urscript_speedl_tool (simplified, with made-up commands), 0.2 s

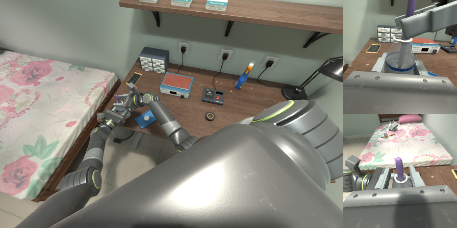R -282 571 440, -90 36 24, 25 0 97, 46. L -276 646 459, 42 5 90, 91 0 -42, 56. Camera 776, 0 85 53, 100 0 0

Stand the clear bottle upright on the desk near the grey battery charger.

right: speedl(in_tool([-0.022, 0.000, 0.010, 0.01, -0.24, 0.02]), a=5)
right: rq_move(148)
left: speedl(in_tool([0.000, 0.000, 0.000, 0.00, 0.00, 0.00]), a=5)
left: rq_move(132)
